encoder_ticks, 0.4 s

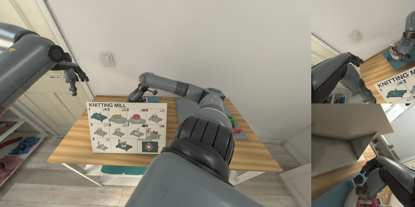R joints -8 74 9 105 100 -66 -58, 487 -447 921, 12 -8 -99, 51 86 0, 41, tips 17 18 124, 26 76 125, 6 76 125, -13 40 67. L joints 95 8 -52 64 68 -75 23, 604 -232 1165, 0 1 -100, -65 76 0, 96, tips 17 13 122, 29 -106 123, 6 -107 125, -18 -107 121. Torso joints 659. Base. Head -58 42. Camera 94 -71 1421, 39 -63 -67, -85 -53 0
1955,2888,2145,3238,3184,1298,1392,41,17,18,124,26,76,125,6,76,125,-13,40,67,3123,2136,1452,2773,2817,1200,2309,96,17,13,122,29,-106,123,6,-107,125,-18,-107,121,659,0,0,2048,1388,2527

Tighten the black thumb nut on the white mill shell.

1994,2876,2135,3195,3248,1195,1224,29,18,29,122,25,69,124,6,70,123,-13,40,67,3124,2135,1452,2769,2818,1201,2306,96,17,13,122,29,-106,123,6,-107,125,-18,-107,121,659,0,0,2048,1388,2527
